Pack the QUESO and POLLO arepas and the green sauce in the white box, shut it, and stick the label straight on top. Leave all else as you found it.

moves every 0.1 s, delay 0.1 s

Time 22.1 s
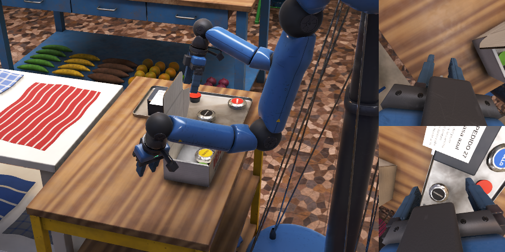C532 R496764745478596481473512596094e579727723 L463763608477591536584500554032e552729605

R481507549502492505500
R480510547503492505500
R478517543504492505500
R476523536504492505500
R479523523504493504500
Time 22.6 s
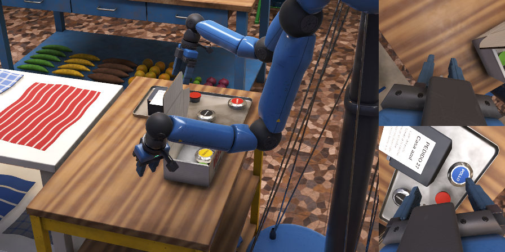C532 R486770771473594481458506590094e567720737 L463763608477591536584500554032e552729605

R485519512504495503500
R492511504
hold
R500500499
hold
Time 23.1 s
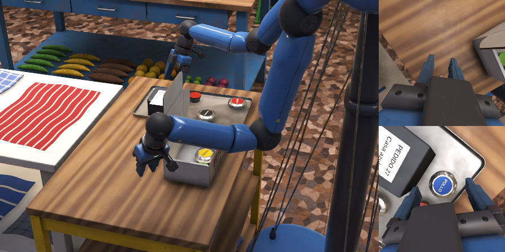C532 R479778779470594483451500587094e561715742 L463763608477591536584500554032e552729605

R500501500
R499509499
R500517499
R501522499
R500522499
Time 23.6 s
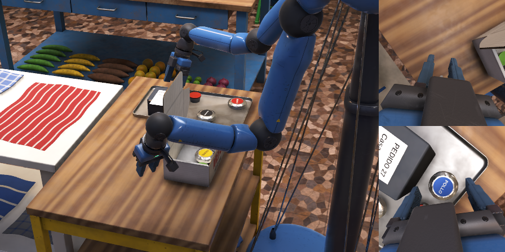C532 R479782778470594483451500587094e561715742 L463763608477591536584500554032e552729605

R500520499
R500516500
R500508501
hold
R501500500
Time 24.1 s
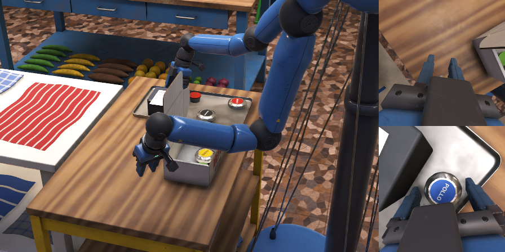C532 R479792778470594483451500587094e559713744 L463763608477591536584500554032e552729605

R501500499500500500477
hold
R500500500
hold
hold
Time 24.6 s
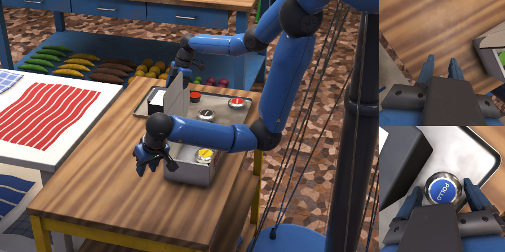C532 R479792778470594483451500587080e559713744 L463763608477591536584500554032e552729605

hold
hold
hold
R500491500
R500480500
R500469500
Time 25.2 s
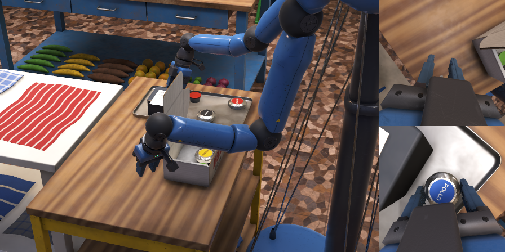C532 R479790778470594483451500587073e559714743 L463763608477591536584500554032e552729605

R501461500
R501458499
R500460500
R499469500
R499479500
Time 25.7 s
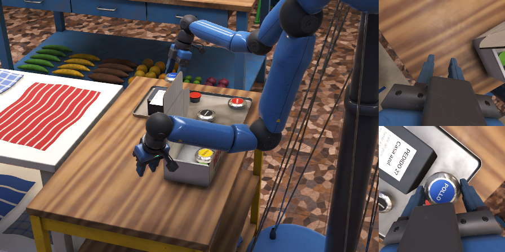C532 R479770778470594483451500587073e562716742 L463763608477591536584500554032e552729605

R500489500
R500496500
hold
hold
hold
B495504500
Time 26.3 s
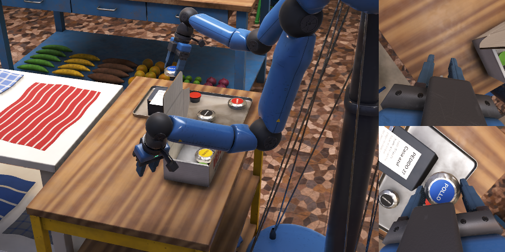C532 R479765778470594483451500587073e561716742 L463763608477591536584500554032e552729605

B486511500
B475518500
B467523501
B462527501
B459530501
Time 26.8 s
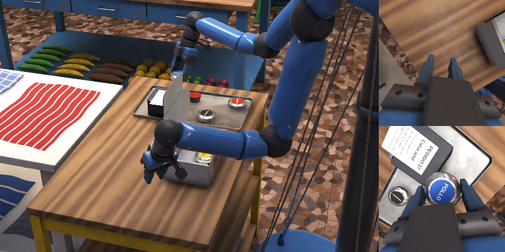C532 R487765767470594483451500587073e568716733 L471763597477591535584500554032e559729596

B459530501
B463527501
B469522500
B477517500
B486510500
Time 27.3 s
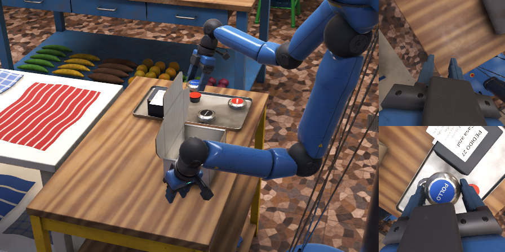C532 R502764745470594483450500587073e584716711 L487763575477590536584500554032e575729574

hold
hold
hold
hold
hold
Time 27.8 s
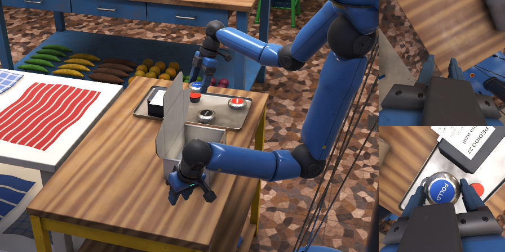C532 R503765744470594483450500587073e586716708 L488763574477591535584500554032e577729571

hold
hold
hold
hold
hold
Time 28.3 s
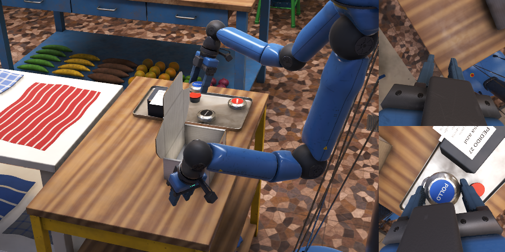C532 R504764743470594483450500587073e587716708 L488763573477591536584500554032e577729571

R501501489500502499500
R503501475500505499500
R505502462500508498500
R506503454500510497500
R506504450500511498500
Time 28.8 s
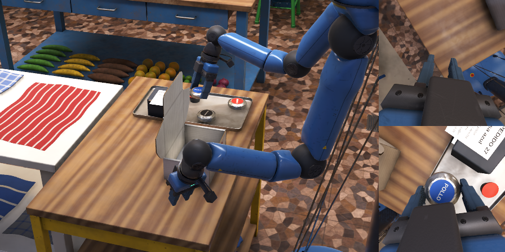C532 R505766731471595486459501591073e590719702 L488763574477591536584500554032e577729571

R506504450500511498500
R504502450500511498500
R502500450500510499500
R499499449500510500500
R495499450500510500500
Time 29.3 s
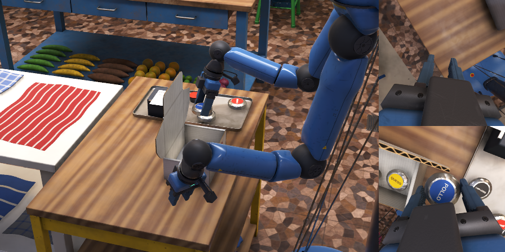C532 R507767703472596493479501598073e598726688 L488763574477591535584500554032e577729571

R490499451500510501500
R487500451499510501500
R485501451499510501500
R484501452500510502500
R482502454501510502500
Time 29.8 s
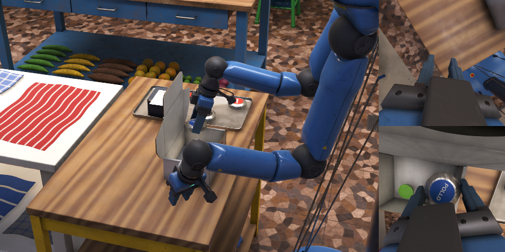C532 R500767676469595498498501600073e597726679 L488763574477591535584500554032e577729571

R482503456500509502500
R484501465500507502500
R488500477500505502500
R493500489
hold
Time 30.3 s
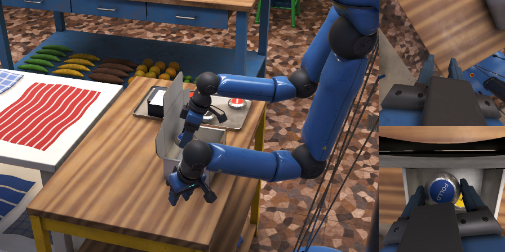C532 R491769657466594504512500599073e589722671 L488763573477591536584500554032e577729571

hold
hold
hold
hold
R500511499
R501524499
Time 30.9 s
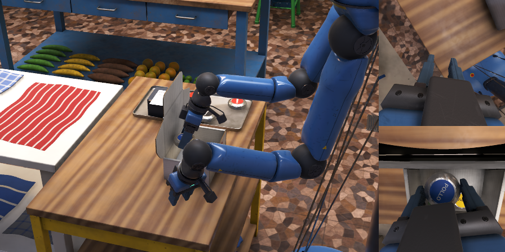C532 R491769657466594504512500599073e589722671 L488763573477591536584500554032e577729571

R501532499
R500535500
R500533500
R501527500
R501519500
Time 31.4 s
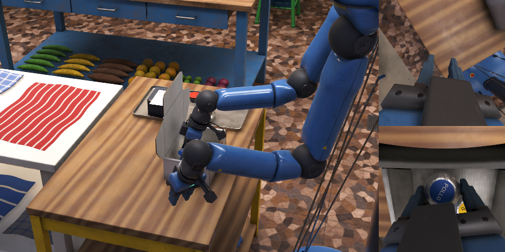C532 R491786657466594504512500599073e589722671 L488763574477591536584500554032e577729571

R500512500501501501510
R500505500
R500501499500500500500
R500499500
hold
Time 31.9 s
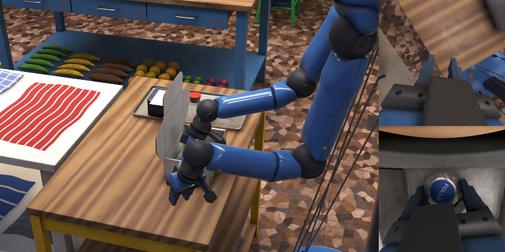C532 R491792657466594505513499599073e588721670 L488763573477591536584500554032e577729571

hold
hold
hold
R500488500 L496496509501503501500
R500475500 L491491519503506501500
R501463500 L486486530505510501500
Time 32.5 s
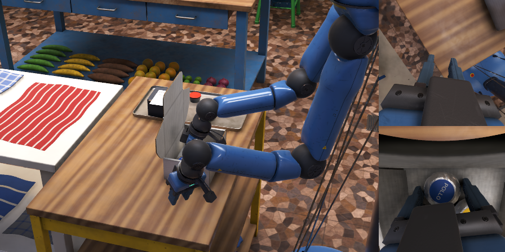C532 R491790657466594505513500599083e588722670 L488762575477590537585500553032e577729571

R501455502500499500500 L483483539507513502500
R504454510499495501500 L482481542507513502500
R509458519499491502460 L481480543507513502500
R513464527499487503460 L481479543508514503500
R516469532499484504460 L482479543508514503500
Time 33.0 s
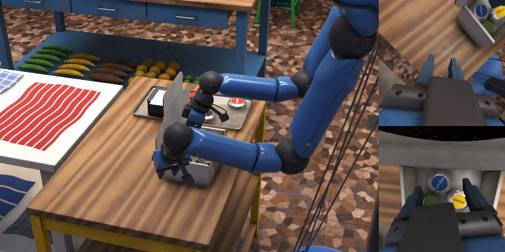C532 R493767661464593501505501600083e593724673 L478753596485585551595498532032e564725573

R518471534499483505500 L483480542507513502500
R518470534499484506500 L484481539507513502500
R517470534498484505462 L488485530506510502500
R515471534498484505500 L492489520504506502500
R511475533498484506500 L496494510502503501500
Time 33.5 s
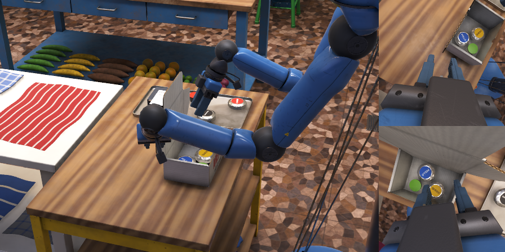C532 R503750679457589486474503597043e602727681 L470743617496577564600499508032e550718577

R508479533498484506500 L499498503
R503484533499484506500
R497489533498484506500
R492494531497484505500
R489499529497484504500
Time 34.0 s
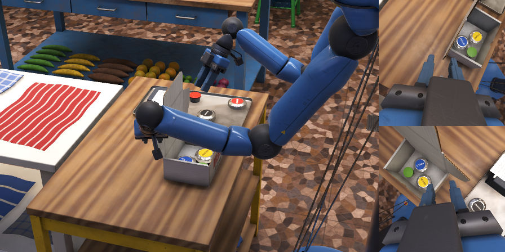C532 R506739697453583469445501584032e600726690 L469742620497575566600500505032e548717578

R486504527497484504500
R485506525497484505500
R487506520497487504500
R491505514498491503500
R496503507499495502500
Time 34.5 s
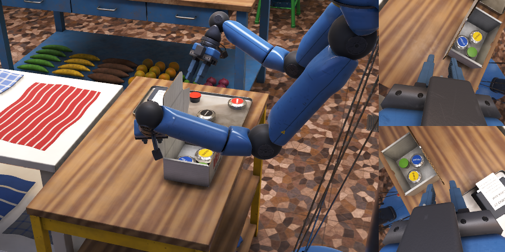C532 R499741712459576450423501564032e589719702 L468742620497575566600500505032e548717578

hold
hold
hold
hold
hold
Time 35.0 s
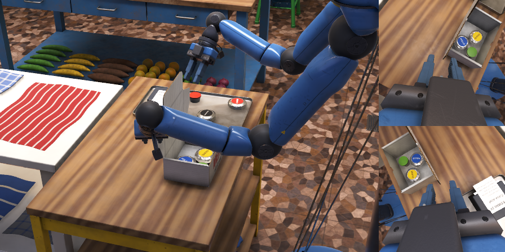C532 R498742714460575448420500560032e587717704 L469742620497575566600500505032e548717578

R498505496500495499500 L502504503500505500500
R498510491500489499500 L503509507500510500500
R497512489500487500500 L503512510500513500500
R497514488500486500500 L504514511500515500500
R497514488500485500500 L504514511500515501500
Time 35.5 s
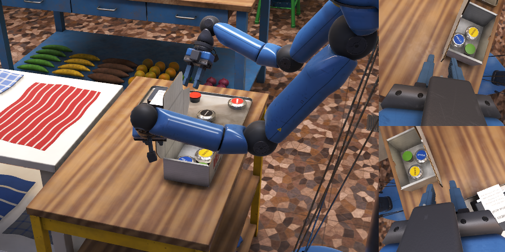C532 R497746710469575442412500547032e584715704 L470746623507575565599500489032e545715579

R497513488500485500500 L505514511500514500500
R498512489501490500500 L504512510499510500500
R498510491501495500475 L503510508499505500475
R500506495 L502505505
R500501498 L501501502
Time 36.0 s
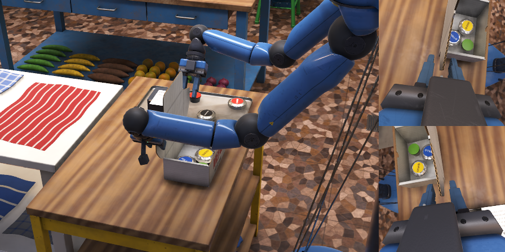C532 R495753704481576437404500529032e577711705 L472753629520576562596500471032e540711582

hold
L501500500
hold
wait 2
R500500500500500500497 L500500500500500500497
hold
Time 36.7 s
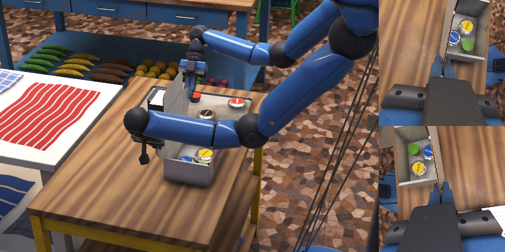C532 R495753704481576438404500529007e577711704 L472753629519576562596500471007e540711583

hold
R503500499500506500500 L503500499500494500500
R506500498500513500500 L506500499500487500500
R508500497500517500500 L509500498500484501500
R509500496500518500500 L510500499500482501500
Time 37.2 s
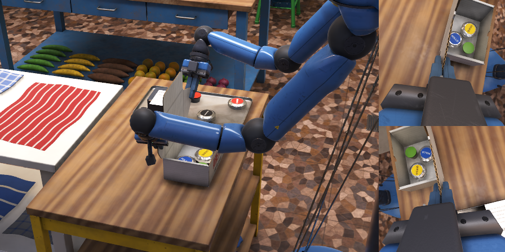C532 R496753703473576441409500541006e582715702 L473753629511576564599500483006e545715582

R508500495500518500500 L509500500500481500500
R507500495500518500500 L509500501500482500500
R506500494500518500500 L509500502500482500500
R506500493500519500500 L509500503500482500500
R506499492500519500500 L509500503500482500500
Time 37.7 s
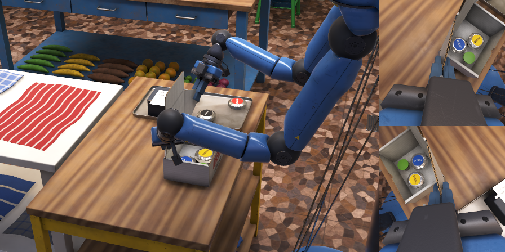C532 R500753701454576453429500570006e596724695 L478753628488576564598500518006e562724580

R506499491500518500500 L509499504500482500500
R505499491501518500500 L509500505500482500500
R504500491501518500500 L508500505500481500500
R503500491500518501500 L508500506500481500500
R503500491500518500500 L508500506500482500500
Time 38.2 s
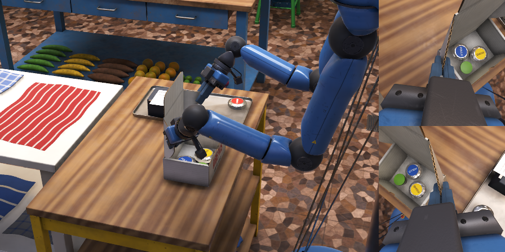C532 R503753697441576472457500591006e609729686 L483753630466576556586500552006e577729580

R503499491500518500500 L507500507500482500500
R502499491500518500500 L507500507500482501500
R501500490500518501500 L506500507500482501500
R501500490500518501500 L506500507501483501500
R502501490500518503500 L507501507501483502500
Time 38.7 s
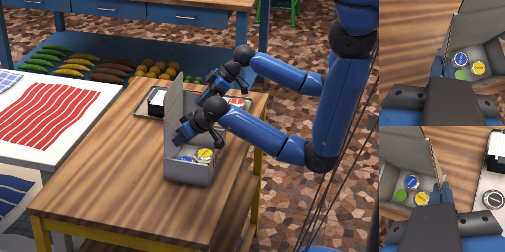C532 R505753692434575495492500600006e618731681 L486753633448575541562501578006e587731579

R503502490501517505500 L508502507502483504500
R505504491502516507500 L509504506503484507500
R506505491502515509500 L510506505504485509500
R507507492502512512500 L510508504505488511500
R507509493502509515500 L510509502506491513500
